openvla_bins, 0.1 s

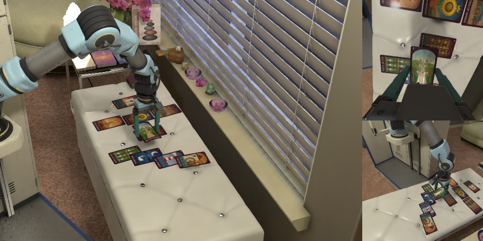R -125 36 1923, -3 81 58, 88 -26 40, 69. Camera 1209, 3 -82 -58

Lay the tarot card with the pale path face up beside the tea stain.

132 139 113 129 129 130 215
